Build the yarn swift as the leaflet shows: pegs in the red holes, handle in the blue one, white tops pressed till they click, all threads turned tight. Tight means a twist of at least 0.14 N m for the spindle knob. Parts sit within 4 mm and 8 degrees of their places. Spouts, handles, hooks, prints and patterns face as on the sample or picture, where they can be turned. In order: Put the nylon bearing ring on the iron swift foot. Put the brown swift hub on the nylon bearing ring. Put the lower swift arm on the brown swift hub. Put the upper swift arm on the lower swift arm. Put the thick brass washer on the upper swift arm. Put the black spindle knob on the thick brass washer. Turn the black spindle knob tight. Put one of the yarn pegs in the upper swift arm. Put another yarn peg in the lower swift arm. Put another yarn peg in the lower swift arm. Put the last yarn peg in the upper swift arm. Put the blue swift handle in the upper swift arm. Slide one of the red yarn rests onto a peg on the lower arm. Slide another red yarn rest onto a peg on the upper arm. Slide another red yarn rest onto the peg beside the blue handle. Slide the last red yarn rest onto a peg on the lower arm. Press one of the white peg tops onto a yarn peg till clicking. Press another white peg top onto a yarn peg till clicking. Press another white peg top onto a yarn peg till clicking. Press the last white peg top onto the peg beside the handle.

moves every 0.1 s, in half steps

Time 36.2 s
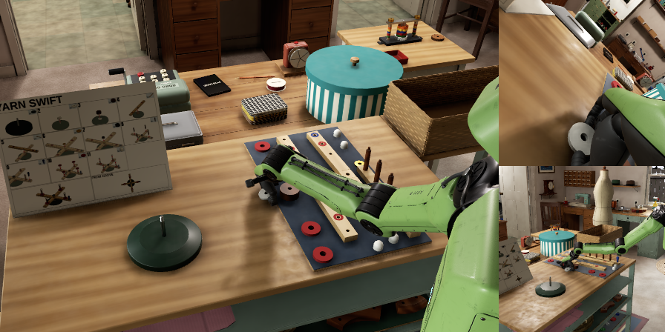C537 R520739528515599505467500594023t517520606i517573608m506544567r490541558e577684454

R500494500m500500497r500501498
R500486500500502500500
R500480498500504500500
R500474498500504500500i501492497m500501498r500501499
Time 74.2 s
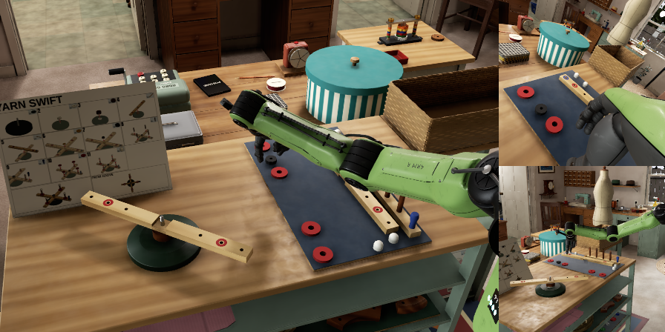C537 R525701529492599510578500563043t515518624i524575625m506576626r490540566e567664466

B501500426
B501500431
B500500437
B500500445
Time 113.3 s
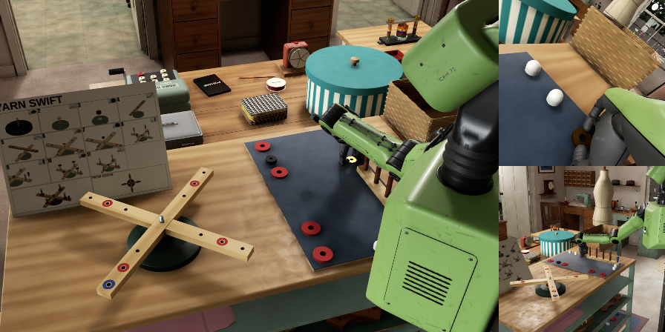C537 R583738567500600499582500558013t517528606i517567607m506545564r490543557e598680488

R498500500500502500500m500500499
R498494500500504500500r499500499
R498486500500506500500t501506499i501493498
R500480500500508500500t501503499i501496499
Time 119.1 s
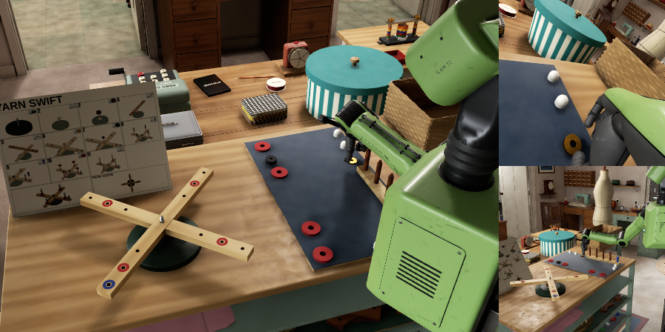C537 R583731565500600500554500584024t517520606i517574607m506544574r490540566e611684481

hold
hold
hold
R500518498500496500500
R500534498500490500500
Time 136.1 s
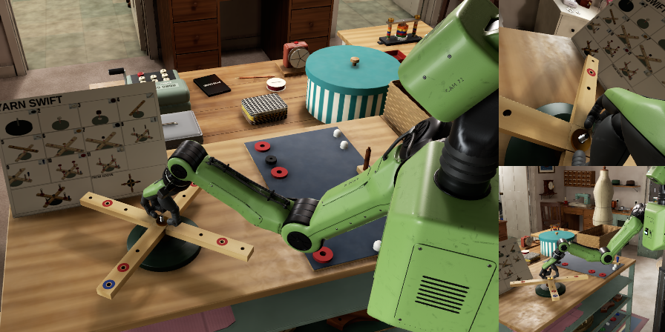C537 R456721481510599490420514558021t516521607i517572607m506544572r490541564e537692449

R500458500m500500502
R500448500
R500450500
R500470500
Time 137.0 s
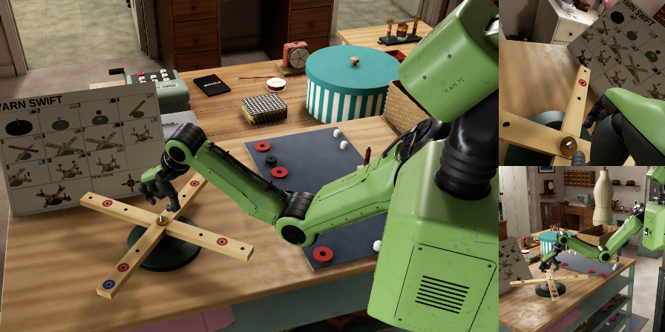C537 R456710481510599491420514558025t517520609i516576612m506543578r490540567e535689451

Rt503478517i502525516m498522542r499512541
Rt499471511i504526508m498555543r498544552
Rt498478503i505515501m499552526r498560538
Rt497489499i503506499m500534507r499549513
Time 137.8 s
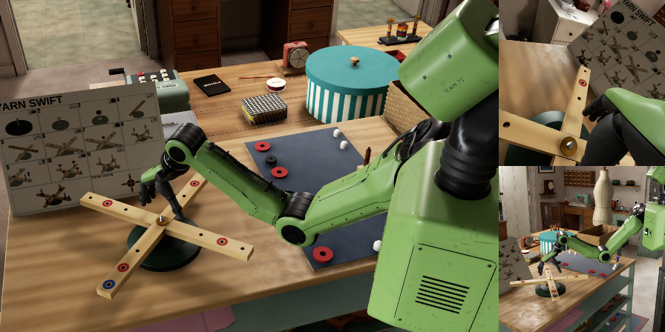C537 R456710481510599491420514558096t515488623i521606624m504606626r487606622e535689451

R512488516498508498500t500511501i500489501m500494499r500494499
R525482534499516496500t500517501i500488501m500488499r500489499
R539488552499524494500t500515501i500487500m500488500r500489500
R549502566499530490500t500513500i500488500m500487500r500488500
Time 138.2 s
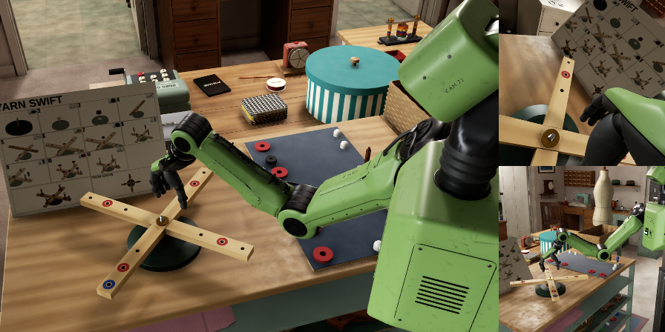C537 R463707489512599488429517569072t515505624i521591625m504593625r488594622e536688455

R554508571499534490500t500513500i500488500m500487500r500488500
R554508571499534490500t500506500i500489500m500488500r500488500
R554508571501534490500t500504500i500495500m500495500r500494500
R554508571501534492500t500503500i500496500m500495500r500495500
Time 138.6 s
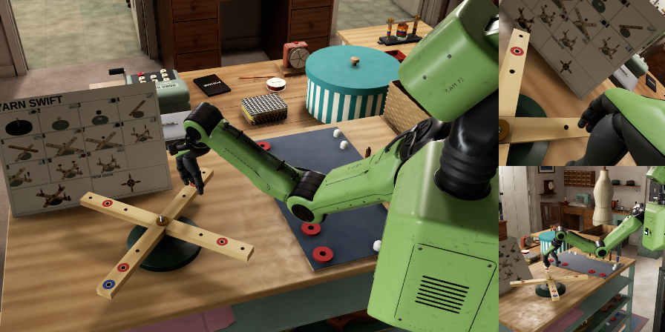C537 R473709503515598485448521583051t515514624i521579625m504581625r488582622e541686465

R556508571503534494500t500501500i500499500m500499500r500496500
R556508571505534495500t500506500i500495500m500498500
R556506571505534495500t500501500i500499500
R559506569505534495500t500506499i500496500m500497500
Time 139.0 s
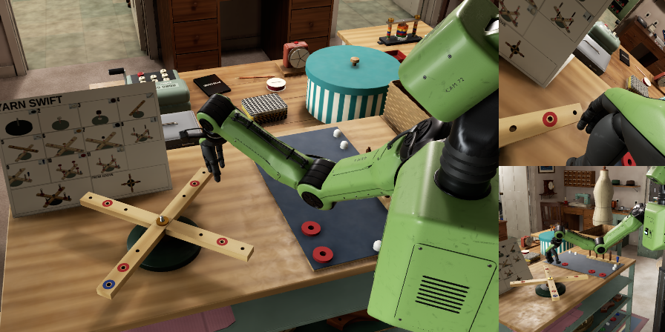C537 R486711520515597483475521595044t515518624i521576625m504579625r488578622e547683473

R559506569507534497500t500498500i500502500m500499500
R559508569506534499500
R559508569508534499500
R559508567510534501500
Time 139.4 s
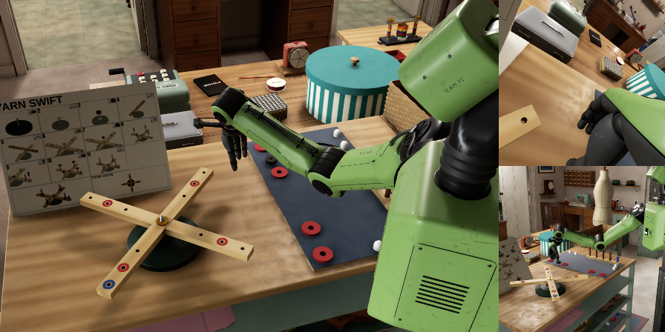C537 R498713535512598484501516599046t515516624i521577625m504578625r488578622e553680480

R559506567510534501500
R559506567510532501500
R559506567514532504500
R561508568513532506500
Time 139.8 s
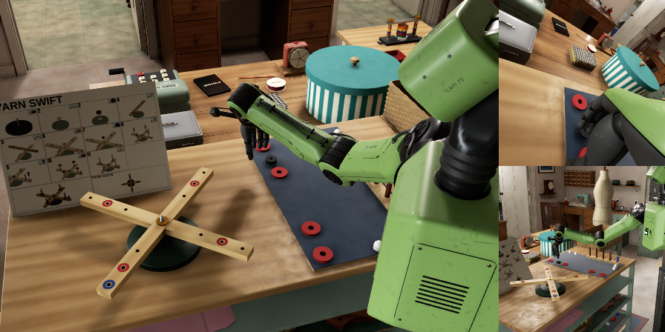C537 R511714550506599491525508596046t515516624i521577625m504578625r488578622e560677486

R563512568515530506500
R559518563515528506500
R544534545511516506500
R523546526508504503500
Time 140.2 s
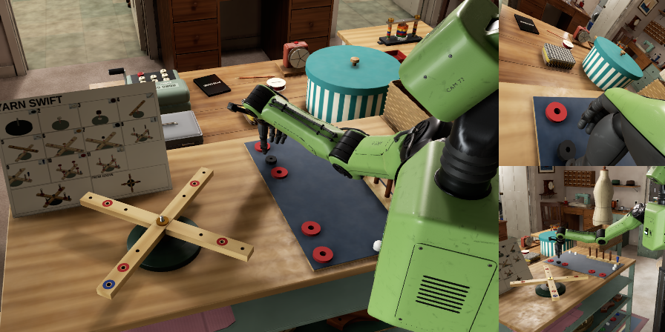C537 R521720563500600499540501592046t515516624i521577625m504578625r488578622e565675489

R511534510
hold
hold
hold
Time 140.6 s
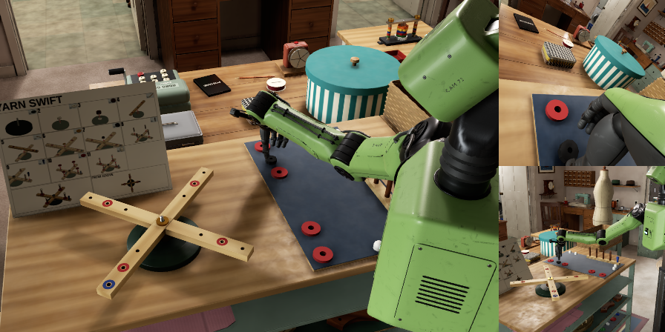C537 R522723563500600500540500592046t515516624i521577625m504578625r488578622e566676489

R500514500500496500500
R500530500500494500500
R500536498500492500500
R500534498500492500500t500504500i500496500m500496500r500496500
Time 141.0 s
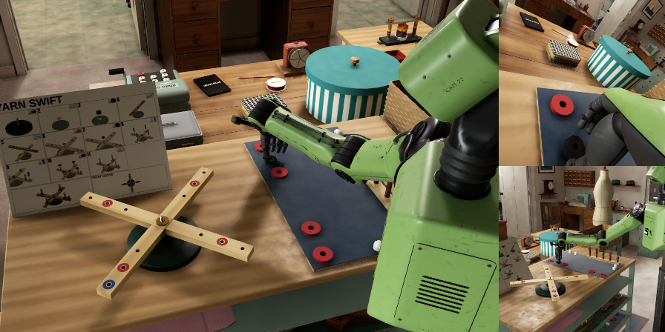C537 R522729563500600500535500594046t515516624i521577625m504577625r488578622e567677488

R498526498500494500500t500505500i500495500m500495500r500495500
R498518498500496500500t500505500i500495500m500495500r500495500
Rt500504500i500498500m500499500
R500502500t501512498i500493499m500497500
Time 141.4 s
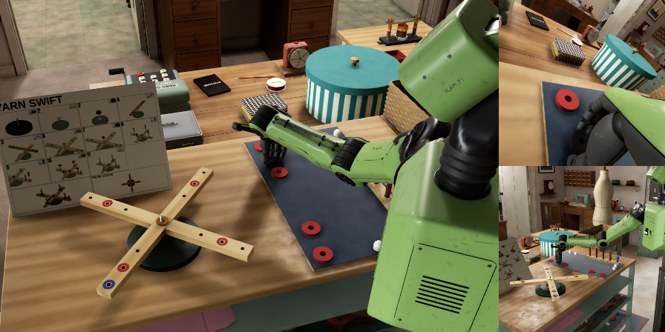C537 R522733563500600500533500594035t515523624i521572625m504573625r488572622e567678487

Rt500502500i500498500m500499500r500495500
Rt500509498i500494499m500496499r500494500
Rt501518495i500488497m500494498
Rt502525492i499484496m500492498
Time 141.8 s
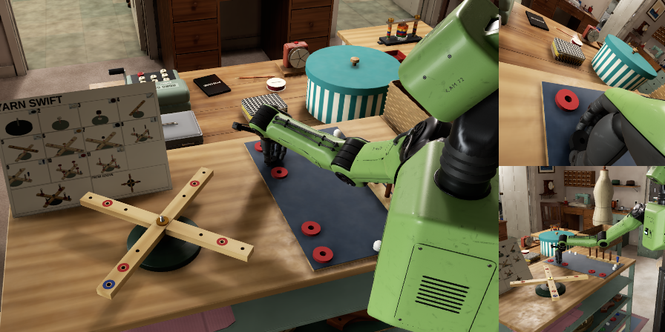C537 R522733563500600500533500594026t515528623i521569625m504570624r488566622e567678487

hold
Rt502516496i499487497r500497500
Rt502515496m501494499
hold
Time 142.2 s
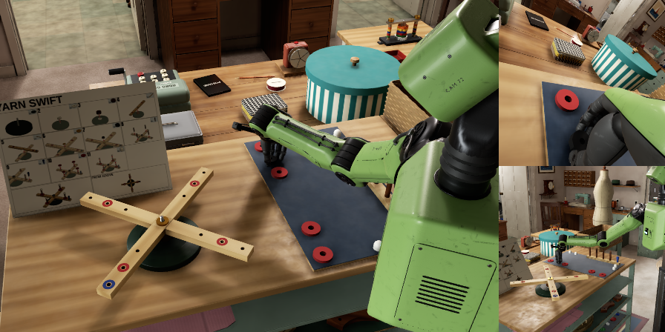C537 R522733563500600500533500594026t515527624i521569625m504569625r488564622e567678487

Ri500488497
R500494500
R498470500500506500500
R495444495500510500500
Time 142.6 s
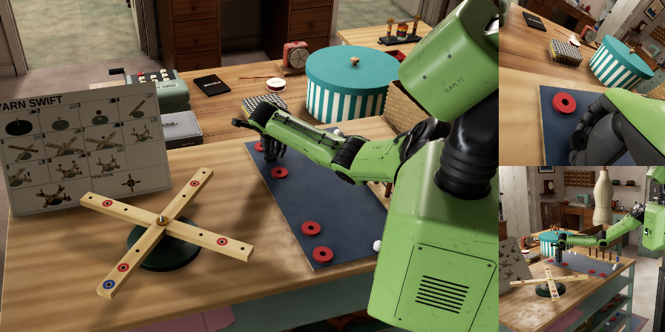C537 R522728563500600500536500593026t515527624i522568625m504569625r488563622e567678487

R476442472495500495500
R455456449489484492500
R443470435487472492500t502517495
R439480430489466492500
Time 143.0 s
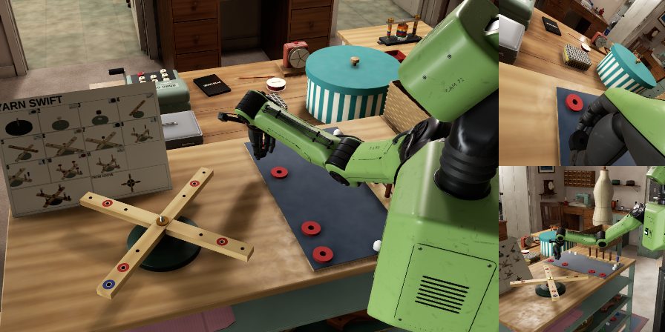C537 R512719552506600493523505597026t515528624i522568625m504569625r488563622e564678486

R438484428489464494500
R439484430491464495500t502518495i499487497m500494498
R439484430490464497500t502517495i499488497
R440486428492464499500
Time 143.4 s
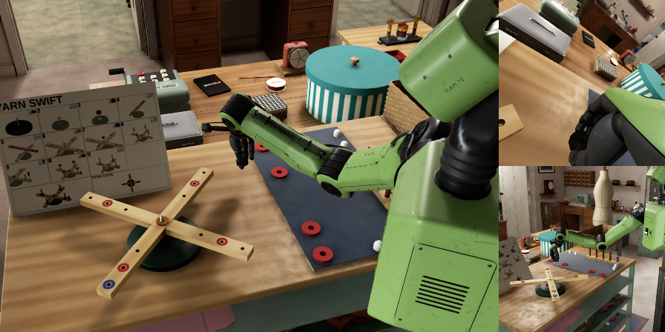C537 R500716536512599489496512599026t515528624i522568626m504569625r488563622e558682481

R440484428494464501500
R442484429496464501500
R442484429495464503500
R442484429497464504500
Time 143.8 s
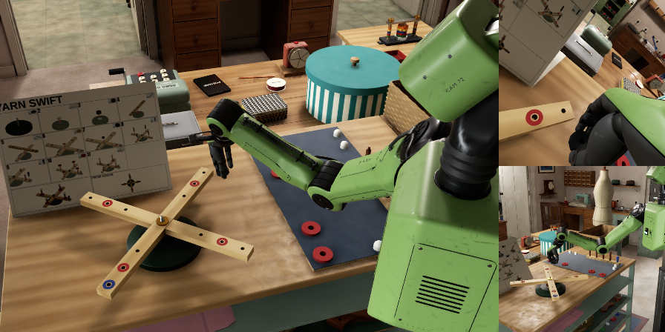C537 R487713521514599490469514594026t515528624i522568626m504569625r488563622e553685475

R442484429499462506500
R442484427499462506500
R442484427499464506500
R442484427501464508500
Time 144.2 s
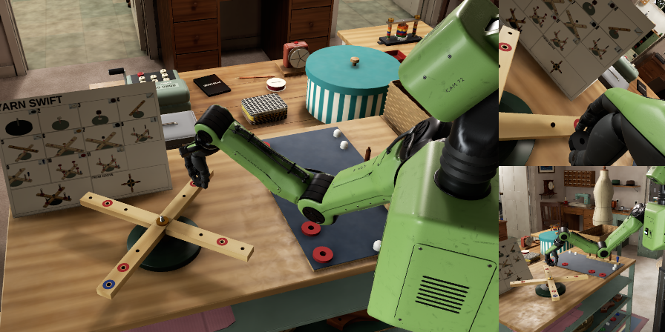C537 R475709505512599493443512581026t515528624i522568626m504569625r488563622e547688467

R442484425501464510500
R444482425503466510500
R444482425503466510500
R444484425503466510500t503517495
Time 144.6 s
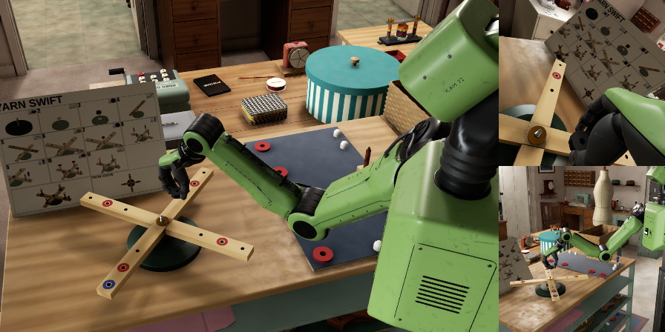C537 R463705490505600498423506564026t515528624i522568626m504569625r488563622e541691457

R449486432504470511500
R460488444504476511500
R477494466501486506500
hold
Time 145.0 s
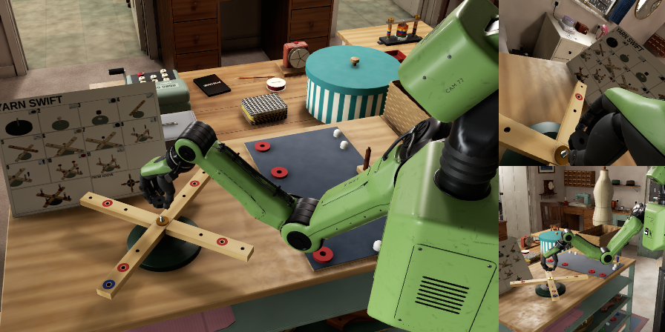C537 R456703480500600500414500551026t517527624i522568626m504568625r488563622e537692450

hold
R500500500
R500502500
R500518500
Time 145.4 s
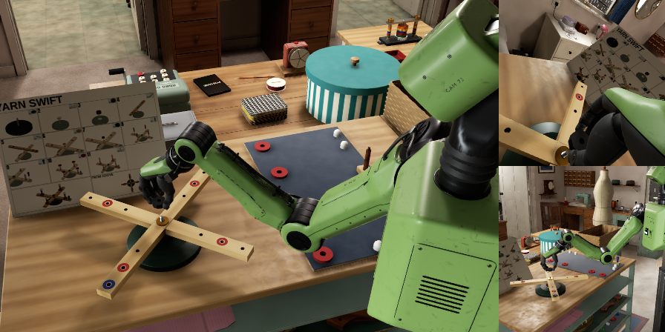C537 R455704480500600500414500551026t517527624i522568626m504568625r488563622e537691449

R502536500
R504540501502498502500
R502534500
R502528500
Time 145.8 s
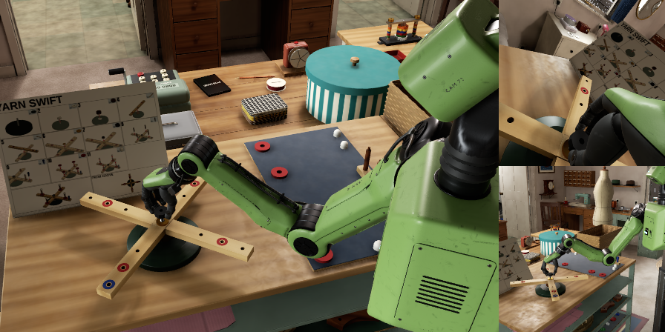C537 R456712480499600501414499551026t517527624i522568626m504568625r488563622e541694448

R500520500
R500512498
R500504498
Rt501517495i499487496
Rt501520494i499485496m500493498
Rt501516495i499488497m500495498
Rt500506498i500496499m500498499
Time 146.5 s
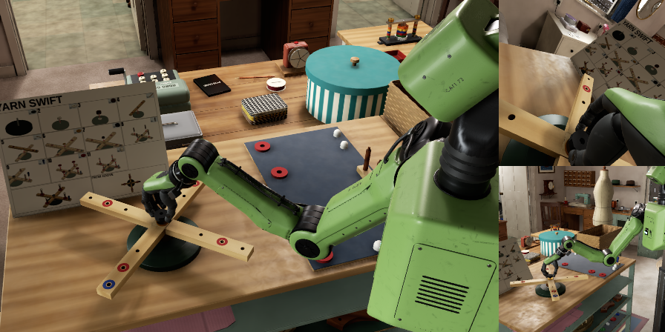C537 R456714480499600501414499551027t516527624i521569626m504569625r488563622e542695448

Rt500499500i500501500m500501500r500501500
Rt500498500i500502500m500502500r500503500
Rt500497500i500503500m500503500r500504500
Rt500496500i500504500m500504500r500505500
Rt500492500i500507499m501508500r500512500
Rt499493500i500505499m501505500
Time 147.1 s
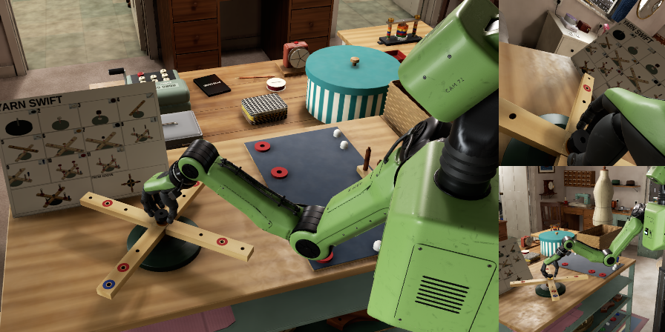C537 R456714480499600500414499551038t516522624i522575625m504575625r488571622e542695448

Ri500502500m500502500
Rt499497500
R500500498500502500500
R510498489493510503500
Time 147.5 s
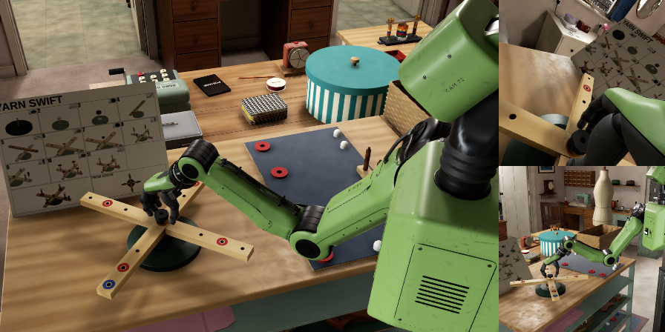C537 R456714480498600500414499552046t515516624i521577625m504577625r488578622e542695448

R521498483487518506500
R533498497491520505500
R542500518496518499500t500500501i499498500
R532502543498520498500i498493499m501493499
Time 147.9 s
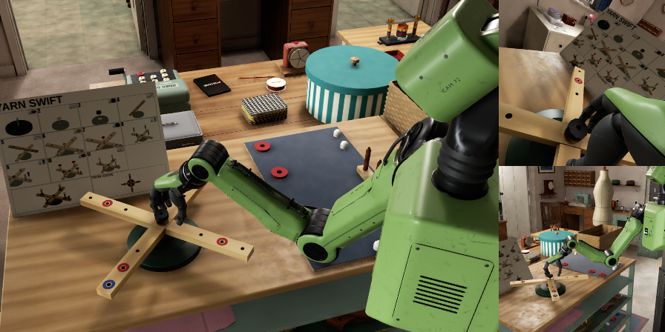C537 R462714481495600495423500563051t515516624i522586626m504578625r488578622e546698448

R508502558500518498500i498487499
R466498539500504500500m500499500
R434500510500490500500i500499500m500501500
R436500480500484500500i500502501
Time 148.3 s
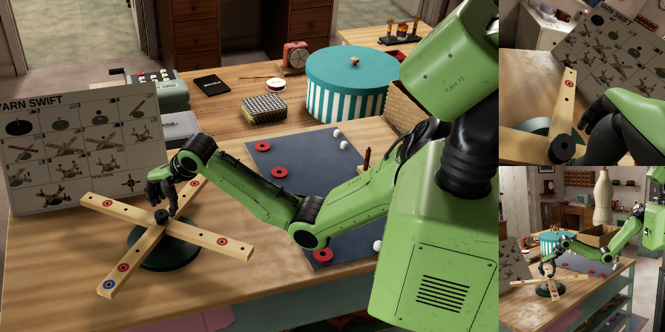C537 R454714487496600494423501564048t512513625i521575625m504577625r488578622e541693452

R459498460500482500500
R479498436500478502500t508505500
R491500424502478502500t511511500
R513502423500480500500
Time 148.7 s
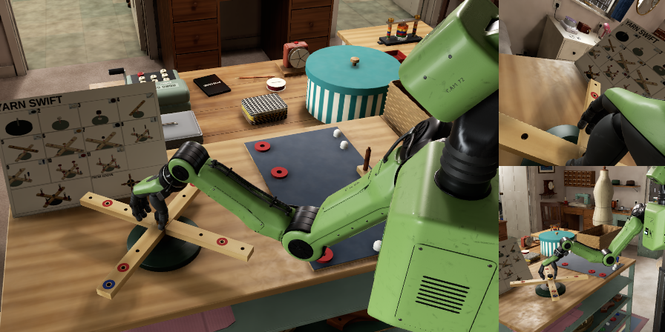C537 R450714473496600494414500551045t516517624i521577626m504577625r488578622e538693445

R531500438500484500500t500501500
R534500489500500500500
R527500536500516500500
R519502551500520500500t499499500
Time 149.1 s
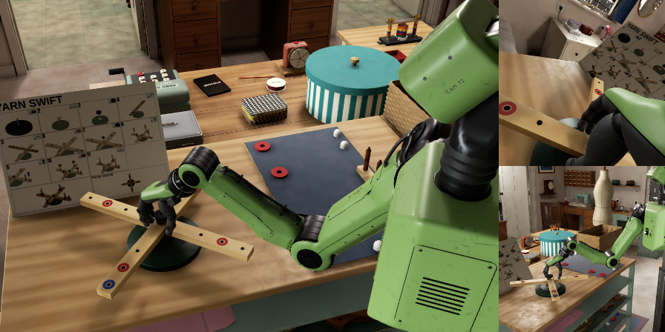C537 R456714472496600494415499552045t516517624i521577626m504578625r490586622e542697443

R525502550500520498500r498492499
R540502542498518498500m499498500r498490499
R547502537500520500500r499493499
R535502550500522498500m499490499r500499500
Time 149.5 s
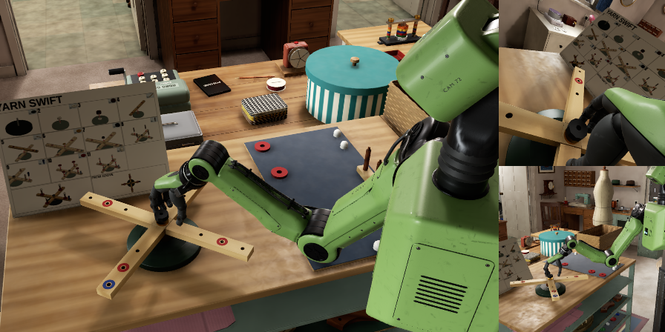C537 R462714481495600495423499563051t515516624i522586626m504578625r487575621e546698448

R510502558498520498500i499488499m500496499r500502501
R464500539500506500500i500493499m500499500
R432502510500490500500i500499500m500501500r500501500
R436500482500484500500
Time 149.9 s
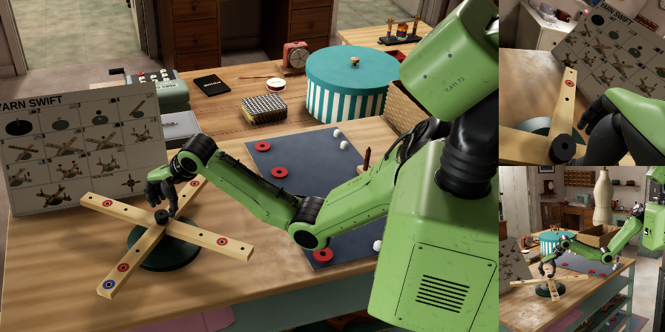C537 R454714487496600494423501564048t511513624i521576625m504576625r487578622e541693452

R461498462502482500500m500501500
R479498436500478502500t508506500i500501500
R491498422500476502500t511511501
R511502423500478500500
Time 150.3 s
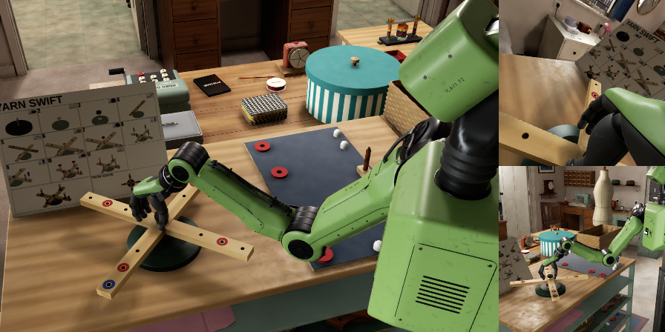C537 R450714473497600494414500550045t516517624i521577625m504577625r487578621e538693445

R531500438500486500500t501501500
R536500489500502500500t498499500
R525500534500514500500t498498500
R511502536500514500500
